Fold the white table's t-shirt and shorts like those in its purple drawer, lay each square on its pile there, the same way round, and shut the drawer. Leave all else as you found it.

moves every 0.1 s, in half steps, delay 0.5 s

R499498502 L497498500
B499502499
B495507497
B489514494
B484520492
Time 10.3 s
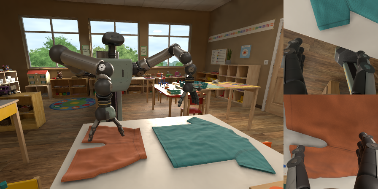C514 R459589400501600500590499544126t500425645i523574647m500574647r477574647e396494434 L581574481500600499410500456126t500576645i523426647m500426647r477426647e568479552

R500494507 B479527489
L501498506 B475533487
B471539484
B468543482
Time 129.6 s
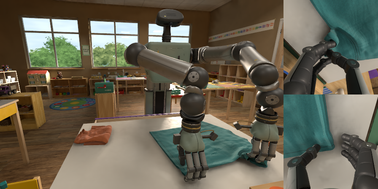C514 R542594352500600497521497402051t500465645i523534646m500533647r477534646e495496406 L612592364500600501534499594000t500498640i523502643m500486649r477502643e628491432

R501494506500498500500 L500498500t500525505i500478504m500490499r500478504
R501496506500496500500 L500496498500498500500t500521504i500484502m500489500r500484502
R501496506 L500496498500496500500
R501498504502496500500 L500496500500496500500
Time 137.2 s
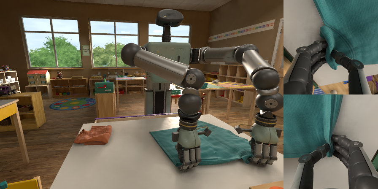C514 R542596361500600500530500405003t500490644i523508647m500511648r477510646e490496406 L615596368500600500525500597003t500507641i523490645m500487646r477491644e634494434

Rt500501500i500497499m500496499r500499500 Li500502499
Rt500506498i500496498m500493498r500498499
Rt500511496i500494497m500491497r500496498
Rt500514494i500492496m500489496r500494497
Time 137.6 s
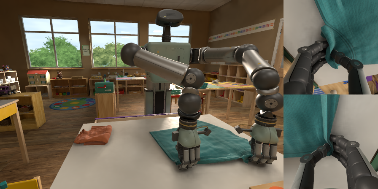C514 R542596361500600500530500405003t500490645i523503648m500511648r477505647e490496406 L615596368500600500525500597002t500507642i523492645m500487646r477493644e634494434

hold
hold
hold
hold
hold
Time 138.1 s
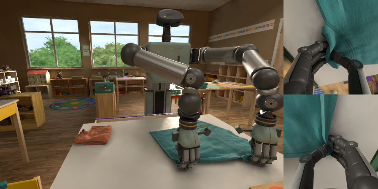C514 R542596361500600500530500405002t500491645i523500646m500511648r477502646e490496406 L615596368500600500525500597002t500507642i523492645m500487646r477493644e634494434

R497502504r500499499 L500500508
R497500504 L500492510502496500500
R497496506 L500484510500494500500
R497492507 L500480512500496500500t500494498
R497490507 L497478514500496500500
R497488506m500488495 L495476515500496500500
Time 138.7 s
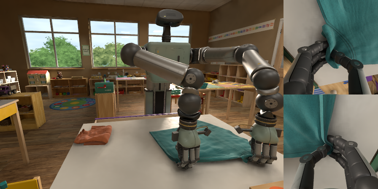C514 R542596361500600500530500405002t500492645i523499646m500511648r477500645e490496406 L615596368500600500525500597002t500507642i523492645m500487646r477493644e634494434

R499488508 L495476517500494500500r500502500
R498488510498500498500 L494476519502492500500i500502499
R496488509 L492474523502490500500
R494488511496500499500 L491474527500490500500i500503500m500509498
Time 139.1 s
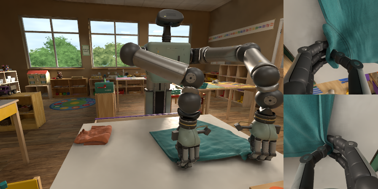C514 R542595362500600500530500405002t500492645i523499646m500511648r477499644e489495406 L614591370500600500521500598002t500507642i523492645m500487646r477493644e637492435

R495490513 L492476531500490498500
R495490513498500500500 L492478533500492500500t500494497m500509497r500501500
R495490513498500500500 L489480535498492500500t500493497r500502500e516478511
R495490513496500499500 L489482535498490500500e512470510
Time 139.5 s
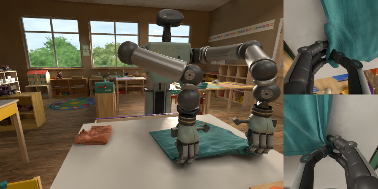C514 R541593363501600499530499405002t500492645i523498646m500512648r477499644e486494406 L613587373500600501515499599002t500507642i523493644m500487647r477494644e641489437

R495490515 L487484536498490500500i500503499m500509497e518480514
R493490515498500498500 L487486538498490500500e520492514
R495492515496500497500 L486490540498492500500t500492497
R495494513 L488494541498492500500
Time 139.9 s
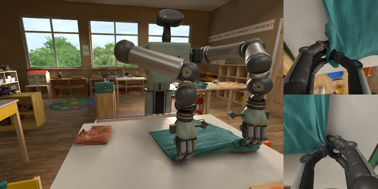C514 R540591365501600497530497405002t500492645i523498646m500512648r477499644e482492406 L611583380500600500509500600002t500507642i523494645m500488647r477495644e646485440

R495498515498500500500 L486498542498490500500
R495498515498500500500 L486502540498490500500m500510496
R495500513496500499500 L487504538496492501500r500502499
R495502513 L489508539496492501500
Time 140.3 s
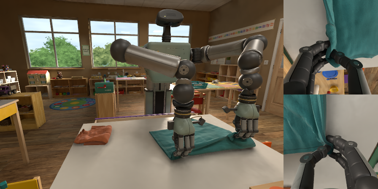C514 R539589368502600494530494405002t500492645i523498645m500512648r477499644e478492407 L609580388501600498502502600002t500507643i523495645m500487647r477496644e651481444

R495504513498500500500 L489510539498492500500
R496504511496500499500 L489512537498490500500r500501500
R496506509 L488516532498492500500e502506500
R496506509498500500500 L490518529496494499500
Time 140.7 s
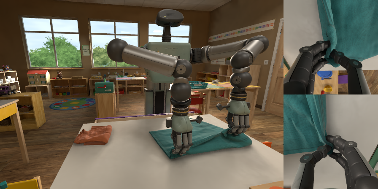C514 R539589371503600492530491405002t500492645i523498645m500512648r477499644e475491407 L606580397501600495494505600002t500507643i523495645m500487647r477496644e655482447

R496508509496500497500 L491518527496494499500m500511496
R497508507 L493518527498494500500
R499506506498500500500 L494518521498494502500i500503499
R499508506496500499500 L495518517496494501500
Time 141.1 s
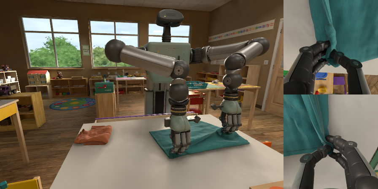C514 R538590373503599490530490405002t500492645i523498645m500512648r477499644e473492407 L604583404501600494488506599002t500507643i523495645m500487647r477497644e658484448

R499508506 L495518517496496499500
R497506506498500500500 L495516513496498499500
R497506504496500499500 L496514509498496500500
R497506504 L498514510498496500500e502522500
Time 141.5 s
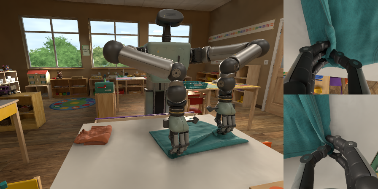C514 R538592374504599488530487405002t500492644i523498645m500512648r477499644e471493407 L602587409502600491483509598002t500507643i523495645m500487647r477497644e659487449

R500506502496500499500 L499512508496498499500
R500506502 L499512506496498499500
hold
hold
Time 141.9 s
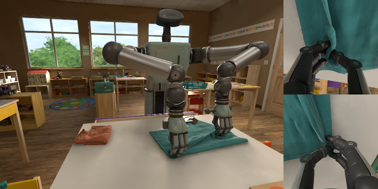C514 R537594374505599486530485406002t500492644i523498645m500512648r477499644e470494408 L601591411502599489480511597002t500507643i523495645m500487647r477497644e659489449

hold
hold
hold
L500500498
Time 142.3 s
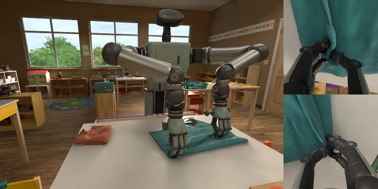C514 R537595375505599484529483406002t500493644i523498645m500512648r477499644e470495408 L601594412503599487479513597002t500507643i523495645m500487647r477497644e659492449

hold
hold
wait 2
L500498502
R500498500 L500492498
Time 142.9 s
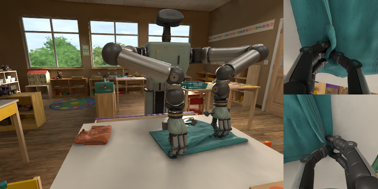C514 R537595375505599484529483406002t500493644i523498645m500512648r477499644e470495408 L601594412503599487479513597002t500507643i523495645m500487647r477497644e659493449

R501494496 L501486494
R503490494 L501484492
R503490494 L500484492
R503492493 L500484492
R503492493 L500486490
R503492493 L502490488
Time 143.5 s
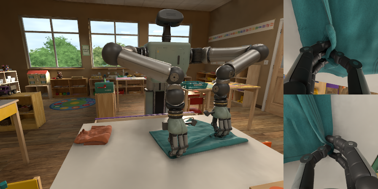C514 R538594374505599484529483406002t500493644i523498645m500512648r477499644e470495408 L601592411503599487479513597002t500507643i523495645m500487647r477497644e659492449

R504494491 L502492488
R504496491 L503494486
R503498493 L505496487
R503498494e509494496 L504498489
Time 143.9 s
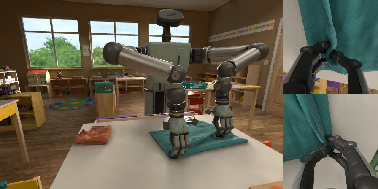C514 R538593372505599484530483406002t500493644i523498645m500512648r477499644e471494408 L601590408503599487479513597002t500507643i523496645m500487647r477497644e659490449

R503500494 L501500492t500492496
R501502496 L501504496
R500504500 L500508498
R500504502 L500512500
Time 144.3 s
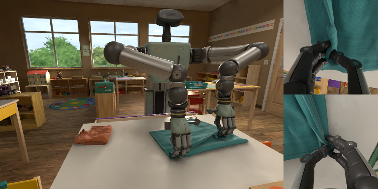C514 R539592370505599484529483406002t500493644i523497645m500512648r477499644e472494407 L602589405503599487479513597002t500507643i523496645m500487647r477497644e659490449

R499506504 L500512502
R497506504 L499514506
R497506504 L499514506
L499508506e496500497
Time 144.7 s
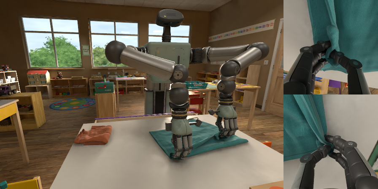C514 R540593369505599484530483406002t500493644i523497645m500512648r477499644e474494407 L603590404503599487479513597001t500506643i523496645m500487647r477497644e658490448

hold
L500498502
R500498502
hold
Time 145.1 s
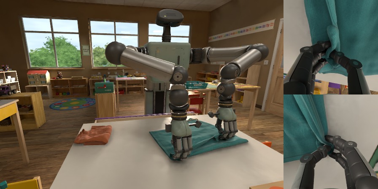C514 R540595369505599484530483406002t500493644i523497645m500512648r477499644e473495407 L603594404503599487479513597001t500506643i523496645m500487647r477497644e658492448

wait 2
R499496506t500511495i500498499 L497498504t500493497
R497494507t500507497i500501500m500490497r500502501 L497496507t500497498i500499500m500508497r500498500
R496494509t500499499i500509501m500496498r500508502 L496494509t500505502i500492502m500501499r500492502
R496494509t500499500i500509501m500495498 L498492510t500506502i500493502m500502499
R496494511t500495500i500513501m500498498r500511502 L498494512t500510502i500490502m500498499r500491502
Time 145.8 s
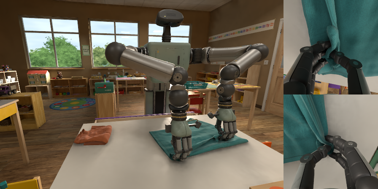C514 R540595369505599484530483406002t500493644i523497645m500512648r477499644e473495407 L603594404503599487479513597001t500506643i523496645m500487647r477497644e658492448

R495496513t500497501i500508501m500496498r500506501 L495496513t500507502i500497501m500500499r500496501
R495498513t500494501i500507501m500500498r500506501 L495496513t500507501i500495500m500497500r500495501
R495496513i500502500r500502500 L496496511t500502500i500499500m500499500r500498500
R495498513t500493500i500504500m500505499r500504500 L496498511t500504500i500496500m500495500r500495500
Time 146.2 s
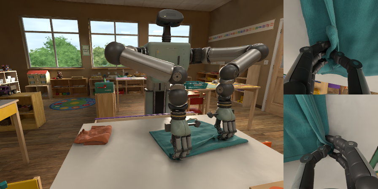C514 R539594371505599484530483406002t500492644i523501645m500512648r477503645e472494407 L602593405503599487479513597003t500508643i523492646m500487647r477493645e658491448

R496498511t500499500i500501500m500502500r500501500 L495498513t500501500i500499500m500498500r500498500
R496498511t500497500i500504500m500505501r500504500 L495498513t500504500i500496500m500496500r500496500
R497498514t500499500i500502500m500502501r500502500 L496498511t500501500i500498500m500499500r500499500
R497498514t500496500i500505500m500505501r500505500 L496500511t500504500i500495500m500496500r500496500
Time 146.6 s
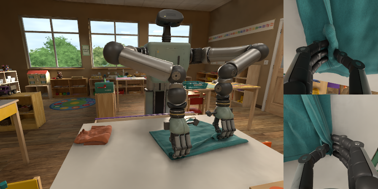C514 R538593373505599484529483406005t500487645i523511647m500510646r477511647e471494408 L601592408503599487479513597012t500516645i523486647m500486646r477487647e659491449

R496500511t500493500i500508500m500508500r500507500 L496500511t500507500i500493500m500493500r500493500
R497500507t500490500i500510500m500511500r500510500 L498498510t500510500i500490500m500490500r500490500
Rt500488500i500511500m500512500r500512500 Lt500510500i500491500m500491500r500491500
Ri500508500
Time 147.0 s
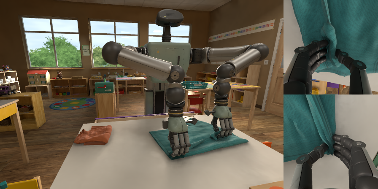C514 R538593375505599484529483406013t500484645i523514646m500514646r477514647e469494408 L601592410503599487479513597018t500519645i523483647m500483646r477483647e659491449

R500498502r500505500
hold
Lr500499500
hold
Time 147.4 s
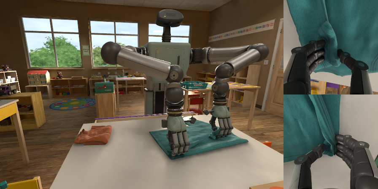C514 R537593377505599484530483406028t500477645i523522647m500523647r477522647e469494408 L600592412503599487479513597032t500526645i523475647m500476647r477476647e659492449

hold
hold
hold
hold
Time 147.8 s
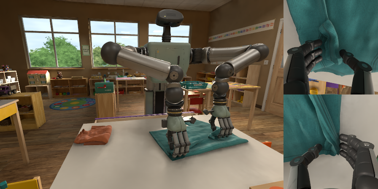C514 R537593377505599484530483406043t500469645i523529647m500529647r477529647e469494408 L600592412503599487479513597042t500531645i523471647m500471647r477471647e659492449

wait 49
R501498496506500501500 L498500500504504501500
R501500492512500502500 L498502500508506501500
R504500491515500505500 L498502500510508502500
R503500493515500505500 L498502502510510502500
R503498496515500505500 L497500504510508502500
R500498502515500505500 L497500506510508502500
R499498506 L496500509508510501500
R496500509 L495500513504510501500
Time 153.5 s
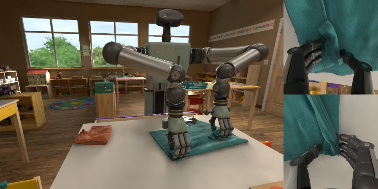C514 R538594375502600493530493405043t500469645i523529647m500529647r477529647e472494407 L600593412501600493484507598042t500531645i523471647m500471647r477471647e658492448

R495498513e498494500 L493500515502508500500
R495498517 L493498517502508500500
R492498519 L492498519504510501500
R492500521 L492498519504510499500
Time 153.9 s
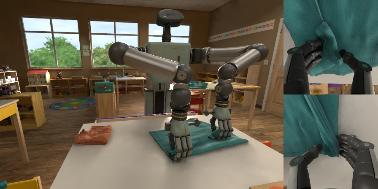C514 R538594375500600502530502405043t500469645i523529647m500529647r477529647e477495407 L599593413500600499490501599042t500531645i523471647m500471647r477471647e657492447

R492498519 L490500519502508500500
R494498519 L490500519500508500500e496498497
R495498517 L492498519500508500500e498494498
R495500517 L492498519500508500500
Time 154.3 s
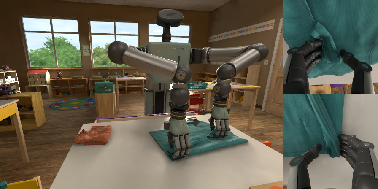C514 R537594379500600501530501405043t500469645i523529647m500529647r477529647e475494407 L598593416499600501497499600042t500531645i523471647m500471647r477471647e657492447

R493500517 L492498519500506500500
R495498517 L493498517500506500500
R494498519e496494501 L493498517500508500500
R495498517e498486500 L490498519500508500500
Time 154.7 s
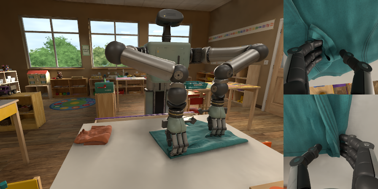C514 R536594382500600501530501405043t500469645i523529647m500529647r477529647e473494407 L596593420499600502503498600042t500531645i523471647m500471647r477471647e657491447

R493498517e498490502 L490498519500508500500
R493498517e498490502 L493498517500508500500
R495498517 L493498515500508500500
R494500519 L493500517500508500500
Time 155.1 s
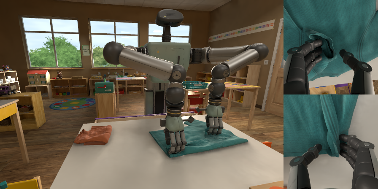C514 R534594386500600501530501405043t500469645i523529647m500529647r477529647e471494408 L594593424500600502509498600042t500531645i523471647m500471647r477471647e657491447

R494500519 L493500517500506500500
R495500517 L493500515500506500500
R495500515 L491500515500506500500
R495500515 L491498515500506500500
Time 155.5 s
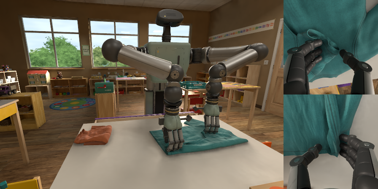C514 R533594389500600501530501405043t500469645i523529647m500529647r477529647e469491408 L593593427500600502515498599042t500531645i523471647m500471647r477471647e656492447

R495496513 L493494513500506500500
R495492513500498500500 L496492511500506500500
R496486511500496500500 L496488511498508500500
R498482512500494500500 L494482511498508502500
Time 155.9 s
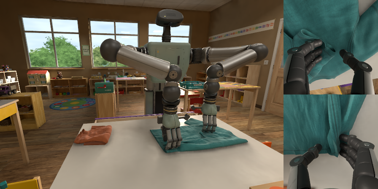C514 R532594393500600501530501405043t500469645i523529647m500529647r477529647e468491408 L591594430500600502520498598042t500531645i523471647m500471647r477471647e656492446

R498476510498492500500 L494478509498508500500
R496474509498492500500 L498476510500510500500
R497470507498492500500 L499474508500510500500e500474502
R499472508500494500500e500470502 L497474507498508500500e496466499
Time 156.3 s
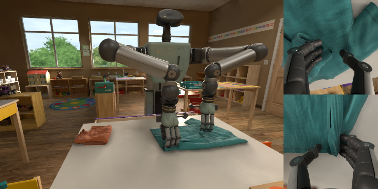C514 R531592395500600501532501405043t500469645i523529647m500529647r477529647e466491409 L590592432500600501525499597042t500531645i523471647m500471647r477471647e655491446

R499480506500496500500e504472501 L497482506e494476499
L500494502500502500500
R500500502
hold
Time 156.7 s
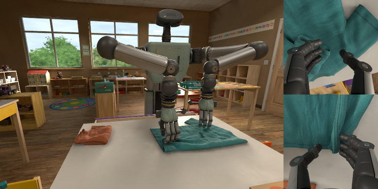C514 R531587397501600500538500407043t500469645i523529647m500529647r477529647e464488409 L590587434500600500532500595042t500531645i523471647m500471647r477471647e655487446

L500498502
hold
L497498504
L497498504
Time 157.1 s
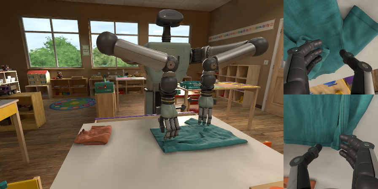C514 R531585397500600500539500408043t500469645i523529647m500529647r477529647e464484410 L589585434500600500533500594042t500531645i523471647m500471647r477471647e655484446

hold
hold
R517492507502504500500t500499500i500501500m500501500r500502500 L521494486500514500500
R535486511504508501500t500496500i500505500m500504500r500505500 L544490472500530500500
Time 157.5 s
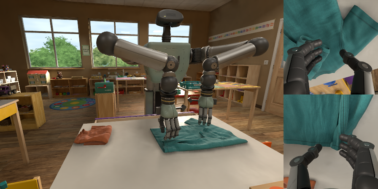C514 R531585397500600500539500408043t500469645i523529647m500529647r477529647e464484410 L589585434500600500533500594042t500531645i523471647m500471647r477471647e655484446

R542484512504508503500t500492500i500508500m500508500r500508500 L553490465500534500500
R542486512504508503500t500489500i500511500m500511500r500510500e548484493 L551492465500534500500
R541488512504508501500r500508500e552476496 L547492464500534500500
R541488512504508501500e545480496 L545494466500534500500
R541492510504508501500 L541494465498534500500
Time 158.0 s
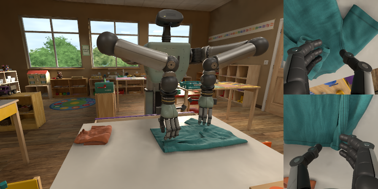C514 R534584398500600502536501407044t500468645i523530647m500530647r477530647e468484409 L594584431500600500543500590042t500531645i523471647m500471647r477471647e658483449

R541496510504508501500 L539498467498536500500
R541498508504508501500r500501500 L535502466500536500500
R543502508504506501500 L531504467500534500500
R541504508504506501500 L524504468500534500500e495496495
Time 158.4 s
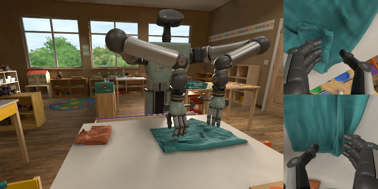C514 R544581400499600505530505405064t500459645i523540647m500540647r477540647e478480408 L604583423500600500565500576042t500531645i523471647m500471647r477471647e663481454

R539506507504506501500 L522506470500534500500e491494492
R538510505504506501500 L518508471500534500500e490498490
R534512504504506501500 L515510474500534500500e492504490
R530510504504506501500 L512510478498536500500e490500490
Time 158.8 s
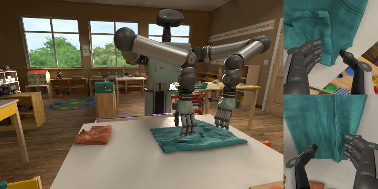C514 R553581402498600508525508404065t500458645i523541647m500541647r477540647e487482407 L612583415500600500582500557042t500531645i523471647m500471647r477471647e665481456

R526510505504504501500 L509512483498532500500e490502490
R519512506502502500500 L504512489500520500500
R514512503 L501512492
R508510501 L501512494
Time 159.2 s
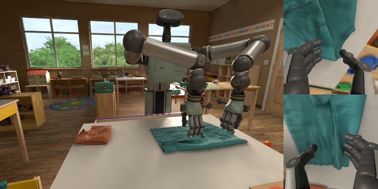C514 R561583403498599511521512403066t500458645i523541647m500541647r477541647e496484407 L617585409499600501593500537042t500531645i523471647m500471647r477471647e664480455

R502510502 L500512498
R498510502 L497512504
R496510501 L497512506
R495508503 L497510507
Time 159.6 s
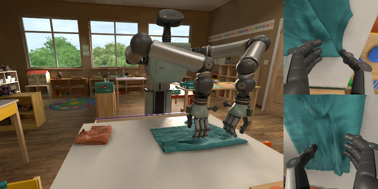C514 R567586403497599514518514403066t500458645i523541647m500541647r477541647e502487408 L619588405499600500598500518042t500531645i523471647m500471647r477471647e662481453

R493508503 L497510507
R496504501
hold
L498498502
